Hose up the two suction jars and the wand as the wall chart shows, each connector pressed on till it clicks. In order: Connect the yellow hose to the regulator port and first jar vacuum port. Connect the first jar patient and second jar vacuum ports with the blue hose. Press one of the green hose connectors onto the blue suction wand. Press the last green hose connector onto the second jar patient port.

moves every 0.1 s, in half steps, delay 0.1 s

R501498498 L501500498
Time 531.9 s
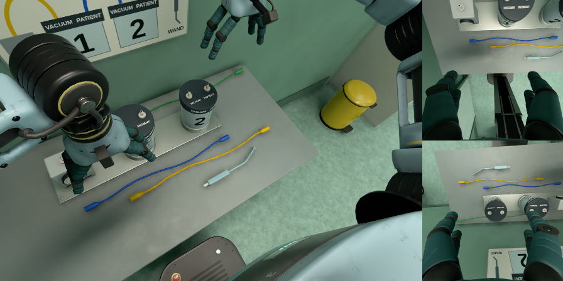C561 R525589368500600500414500449112t519434631i519566631m481566631r481434631e593546335 L469602293500600500586500551112t519566631i519434631m481434631r481566631e423557233

R502502496 L501502498
R502510496e496512500 L501510498e501512503
R502524496e496526500 L502522496e501526503
R501538498e496540500 L502538496e501540503
R501550498e497550501 L501550498e499550502
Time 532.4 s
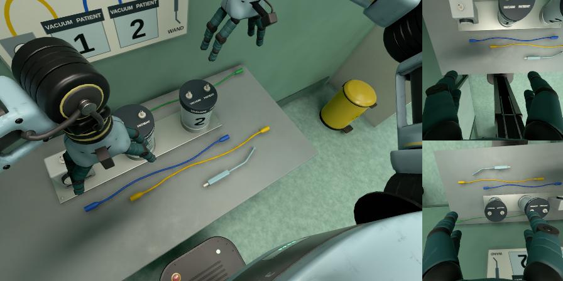C561 R525591368500600500414500449112t519434631i519566631m481566631r481434631e593547335 L469604293500600500586500551112t519566631i519434631m481434631r481566631e423559233

R501562498e498558504 L501562498e499556502
R501560498e499556502 L501562498e499556502
R502554496e497554501 L501554498e500554500
R502554496e496554500 L501554498e500556500
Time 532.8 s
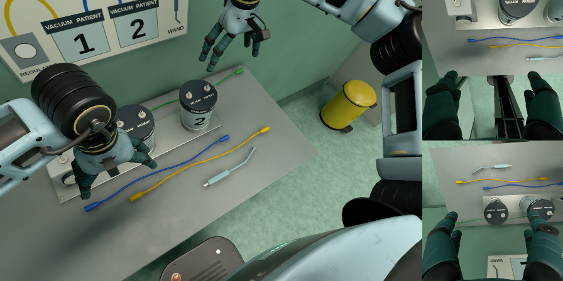C561 R524600368500600500414500449112t519434631i519566631m481566631r481434631e594556336 L469613293500600500586500551112t519566631i519434631m481434631r481566631e423567233

R502554496e496558500 L502554496e500558500
R501556498e496560500 L502556496e499560502
R501556498e496560500 L501556498e499558502
R501556498e496560500 L501558498e499558502
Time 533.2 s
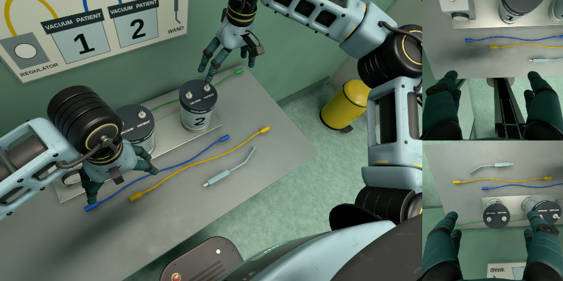C561 R525609368500600500414500449112t519434631i519566631m481566631r481434631e594565336 L469622293500600500586500551112t519566631i519434631m481434631r481566631e423576233

R501556498e497558501 L501558498e499558502
R502552496e497554501 L501552498e499554502
R502552496e497552501 L501550498e500552500
R502552496e496554500 L501550498e500554500
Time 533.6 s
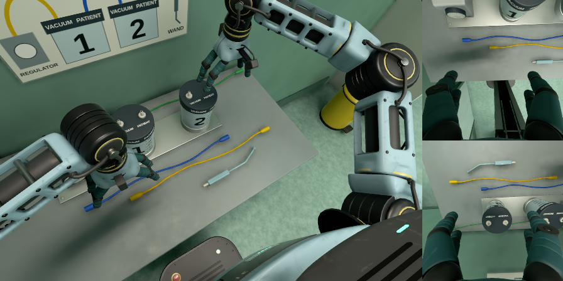C561 R525618368500600500414500449112t519434631i519566631m481566631r481434631e594574336 L469632293500600500586500551112t519566631i519434631m481434631r481566631e423585233

R501554498e496556500 L501554498e500556500
R501554498e496558500 L501556498e500558500
R501556498e496558500 L501558498e500560500
R501554498e496560500 L501556498e500560500
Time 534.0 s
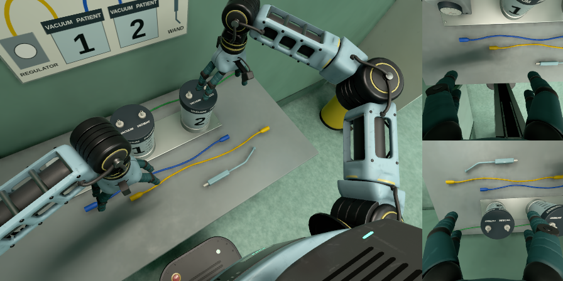C561 R525628368500600500414500449112t519434631i519566631m481566631r481434631e594585336 L469642294500600500586500551112t519566631i519434631m481434631r481566631e423597233

R501548498e496558500 L501548498e502558501
R501538498e496548500 L501538498e502548501
R502524496e496532500 L502524496e502532501
hold
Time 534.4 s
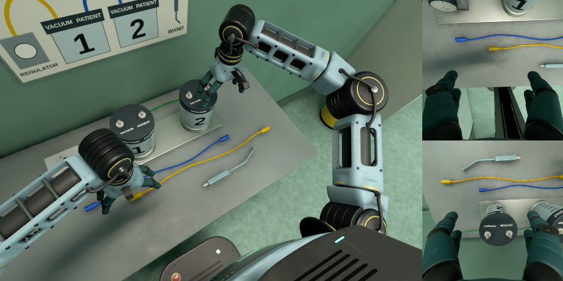C561 R525636368500600500414500449112t519434631i519566631m481566631r481434631e593592336 L469649294500600500586500551112t519566631i519434631m481434631r481566631e423603233

hold
hold
hold
R519508512490502515500t500506500i500494500m500494500r500506500 L506516492492488485500t500494500i500506500m500506500r500494500
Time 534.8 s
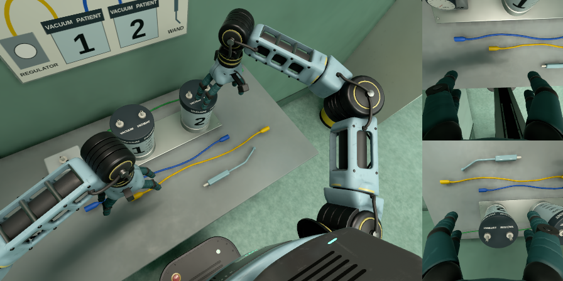C561 R525637368500600500414500449112t519434631i519566631m481566631r481434631e593594335 L469650293500600500586500551112t519566631i519434631m481434631r481566631e423605233

R540516527482504531500t500512500i500488500m500488500r500512500 L514530487484476469500t500488500i500512500m500512500r500488500
R559522543474510550500t500511500 L522542484475462451500t500488500i500512500m500512500r500488500
R567526550472514564500t500511500i500489500m500489500r500511500 L529546483472450441500t500489500i500511500m500511500r500489500
R567526550474520572500t500511500i500489500m500489500r500511500 L529544488468442434500t500489500i500511500m500511500r500489500
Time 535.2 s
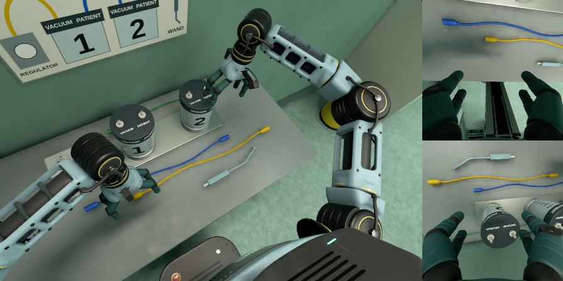C561 R530640372482598490414479453093t519446631i519555632m481555631r481445632e601598336 L472655291519598492577490563093t519554631i519445631m481445631r481555631e422609232

R562528545477522576500t500511500i500489500m500489500r500511500 L528538494469436433500t500489500i500511500m500511500r500489500
R552530538481528576500t500511500i500490500m500490500r500510500 L524530501468434434500t500489500i500511500m500511500r500489500
R544534532484532575500t500511500i500490500m500490500r500510500 L520522508470432435500t500489500i500511500m500511500r500489500
R538538522486538571500t500504500i500490500m500490500r500510500 L517518515472432436500t500496500i500510500m500510500r500490500
